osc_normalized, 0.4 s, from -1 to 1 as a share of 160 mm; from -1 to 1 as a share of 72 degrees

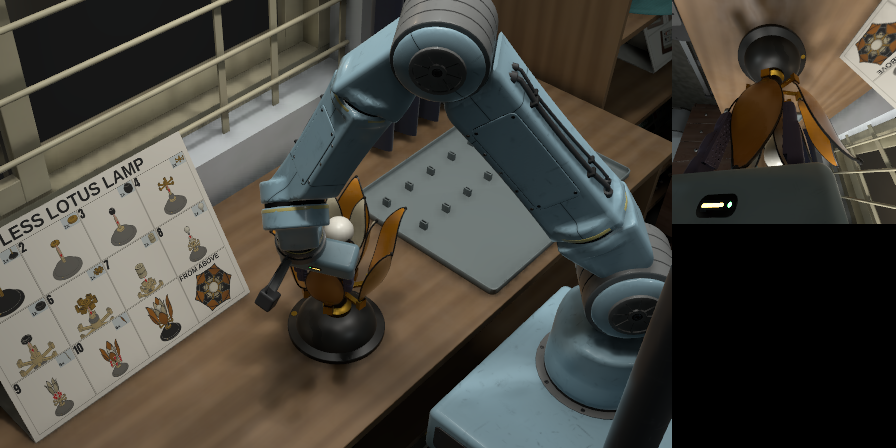R 449 170 195, 16 -26 -95, 89 46 2, 58. Base. Camera -207 823 1139, 50 -54 -67, -72 -69 2

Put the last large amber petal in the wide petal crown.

[-0.002, 0.007, 0.018, 0.000, 0.000, 0.000, -0.91, 0.000, 0.000, 0.000]
